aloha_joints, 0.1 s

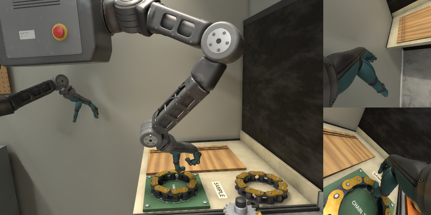R joints -53 61 -40 119 -41 -88 149, 60 -420 76, 11 -21 -97, 47 -85 24, 18, tips 17 24 107, 17 70 108, 6 44 74, -10 40 66. L joints -17 21 -17 130 27 -71 -17, 352 121 209, -1 -1 -100, -71 71 0, 96, tips 15 12 123, 21 -106 124, 4 -106 125, -13 -107 122. Torso joints 608. Base. Camera -713 -439 456, 97 14 -18, 14 -99 -5
[-0.294, 0.374, -0.292, 2.275, 0.467, -1.246, -0.305, 1.00, 0.015, 0.012, 0.123, 0.021, -0.106, 0.124, 0.004, -0.106, 0.125, -0.013, -0.107, 0.122, -0.918, 1.063, -0.696, 2.072, -0.718, -1.528, 2.596, 0.19, 0.017, 0.024, 0.107, 0.017, 0.070, 0.108, 0.006, 0.044, 0.074, -0.010, 0.040, 0.066, 0.608, 0.000, 0.000, 0.000]

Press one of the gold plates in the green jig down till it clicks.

[-0.294, 0.374, -0.291, 2.275, 0.468, -1.246, -0.305, 1.00, 0.015, 0.012, 0.123, 0.021, -0.106, 0.124, 0.004, -0.106, 0.125, -0.013, -0.107, 0.122, -0.911, 1.060, -0.711, 2.060, -0.760, -1.526, 2.580, 0.19, 0.016, 0.024, 0.107, 0.017, 0.070, 0.108, 0.007, 0.044, 0.074, -0.010, 0.041, 0.065, 0.608, 0.000, 0.000, 0.000]
